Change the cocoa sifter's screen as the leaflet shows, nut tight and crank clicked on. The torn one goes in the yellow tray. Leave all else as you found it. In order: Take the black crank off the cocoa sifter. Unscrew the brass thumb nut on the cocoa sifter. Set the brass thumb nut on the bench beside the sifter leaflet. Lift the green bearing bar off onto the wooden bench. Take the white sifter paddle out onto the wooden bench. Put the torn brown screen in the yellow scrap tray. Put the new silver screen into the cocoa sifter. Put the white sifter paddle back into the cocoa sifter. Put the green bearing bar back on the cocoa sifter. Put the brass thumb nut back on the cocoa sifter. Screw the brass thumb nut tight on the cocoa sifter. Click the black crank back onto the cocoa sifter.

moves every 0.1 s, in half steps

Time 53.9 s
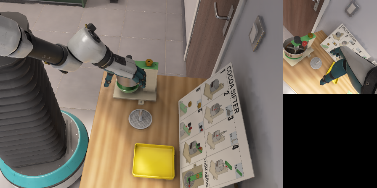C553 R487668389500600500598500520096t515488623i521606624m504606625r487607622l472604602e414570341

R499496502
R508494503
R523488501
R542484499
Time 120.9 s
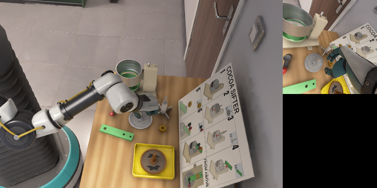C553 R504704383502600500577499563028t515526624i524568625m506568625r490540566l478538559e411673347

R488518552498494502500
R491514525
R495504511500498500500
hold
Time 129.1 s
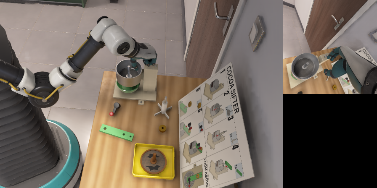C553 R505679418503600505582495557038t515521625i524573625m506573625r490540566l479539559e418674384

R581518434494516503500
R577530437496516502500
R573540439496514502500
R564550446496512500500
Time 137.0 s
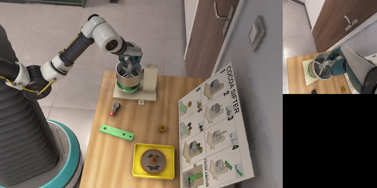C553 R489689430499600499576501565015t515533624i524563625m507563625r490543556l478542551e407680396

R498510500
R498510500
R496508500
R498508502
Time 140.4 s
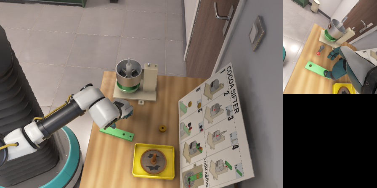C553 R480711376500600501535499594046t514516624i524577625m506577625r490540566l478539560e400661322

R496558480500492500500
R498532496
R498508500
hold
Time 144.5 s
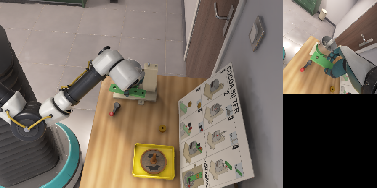C553 R491688401500600501517499598027t515524624i524566625m506566625r490541557l478540552e419669354

R537432596498488500500
R538434600500488498500
R537444596500490498500
R532458587500494500500
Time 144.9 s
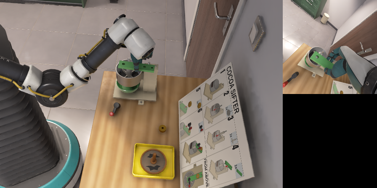C553 R499676420500600500510500600027t516524624i524566625m506566625r490542556l478541551e430662380

R524480566500496500500
R513506539500498498500
R504518516500498498500
hold
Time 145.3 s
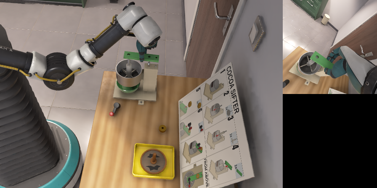C553 R503676430500600500507500600027t516524624i524566625m506566625r490542556l478541551e433657390

hold
hold
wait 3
R496496500
hold
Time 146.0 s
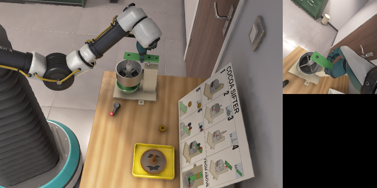C553 R503676430500600500507500600027t516524624i524566625m506566625r490542556l478541551e432658390

hold
R496496502
R496500502502496500500t501522493m500489495r500501499
R496504504504494502500
R498508502
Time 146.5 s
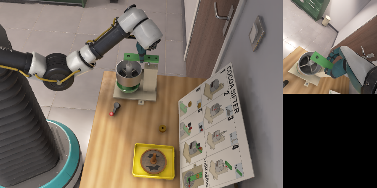C553 R502677430499600502504498600027t515524624i524566625m506566625r490543556l478541551e432658390

R498508500
R496508500
R496508500
R496508500
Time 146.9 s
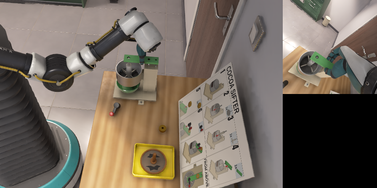C553 R503680430499600502504498600027t515524624i524566625m506566625r490543556l478541551e432658389

R496508500
R496508500
R496508500
R496510500
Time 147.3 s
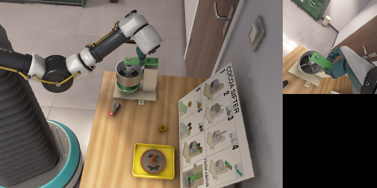C553 R502682430500600502504498600027t515524624i524566625m506565624r490543556l478541551e432659389

R496510500
R496510502
R494508503
R494508501
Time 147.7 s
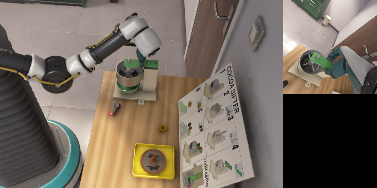C553 R503685430500600502505498600027t514524624i524566625m506566624r490543556l478541551e431660389

R494508501
R496508500
R496508500
R496508502
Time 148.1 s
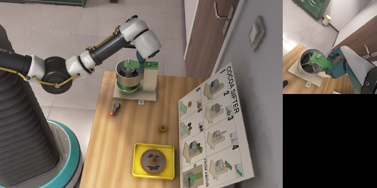C553 R503687430500600502505498600027t514524624i524566625m506566624r490543556l478541551e430661389

hold
R494502501
R496496500500500500500
Rt504522494l500501500
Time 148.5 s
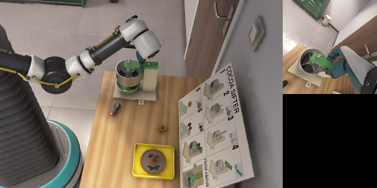C553 R503687430500600502505498600027t514524624i524566625m506566624r490543556l478541551e430661389

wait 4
Rt502513497i499494498m499494498
R494496501t500501500i500499500m500499500
R494494501t500498500i500502500m500502500
R496490500t500496500i500504500m500504500
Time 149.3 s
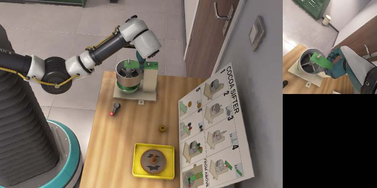C553 R502687430500600502505498600030t514522624i524567625m506567625r490543555l478542551e430661389

R496476500500502500500t501493500i500509500m500509500r500499502l500499501
R500460498500504500500i500509500m500508500r500499504l500499502
R506450481500510500500t501497500i500506500r500498507l501498505
R515450458500518500500i500502500l501499503
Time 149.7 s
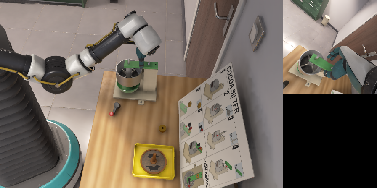C553 R503681429500600502508498600045t515516624i524576625m506576625r490541560l478541554e431659388

R526468429498528500500t500501500r500500503l501499505
R534492411498534500500r500500502l501499504
R535512407500538500500r500500502
R532520414500540500500r500500502
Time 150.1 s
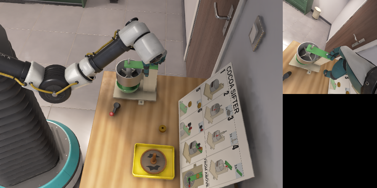C553 R510678413500600502529498596045t515517624i524577625m506576625r490541564l479539559e433659376

R529526420498540500500r500500502
R528530426498540498500
R526536430498540498500
R524542433498540498500
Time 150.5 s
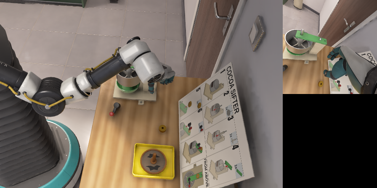C553 R516685397500600501554499584044t515517624i524577625m506576625r490541566l479539559e430661366

R525546435500540500500
R523552439500540500500
R522562443498540500500
R518574450498538498500
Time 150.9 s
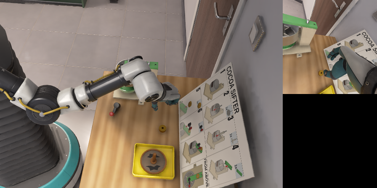C553 R522696385499600501576500566044t515517624i524577625m506576625r490541566l479539559e427663361

R513586460498536498500
R509590473498532498500
R503580488498526498500
R500562496500518498500
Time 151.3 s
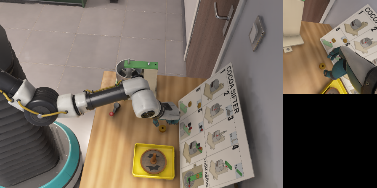C553 R525713378500600500588500547044t515517624i524577625m506576625r490541566l479539559e424667363

R496536500
hold
R496498502498500500500
hold
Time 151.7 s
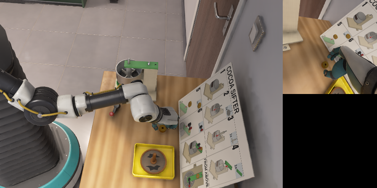C553 R524719378500600500590500544044t515517624i524577625m506576625r490541566l479539559e423668364

hold
hold
Rt500499500i500501500
Rt500493502i498508502m499491497
Rt500483501i495519501m499475480
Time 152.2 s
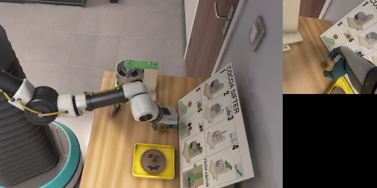C553 R524719378500600500590500544049t515512625i523582627m506570623r490541566l479539559e424668364

Rt500476499i494524499m500469460
Rt500479497i493519496m500481461
Rm501492475
Rt500494499m501499489
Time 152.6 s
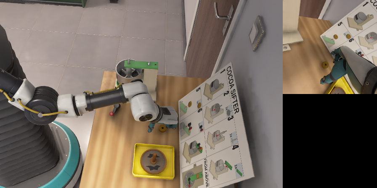C553 R524719378500600500590500544068t515489623i515602625m506544579r490541566l479539559e424668364

Rm501499494
Rm500500496
hold
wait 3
R500508500t500508501i500497500
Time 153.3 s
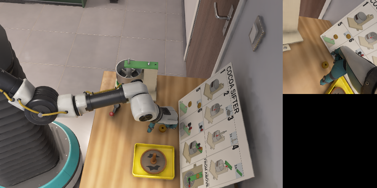C553 R524719378500600500590500544070t515488623i515601625m506543574r490541566l479539559e424668364

R502522500502500498500t500516501i500489500
R500532502t500515501
R498530500t500512500i500494499
R496516500t500513500i500491499
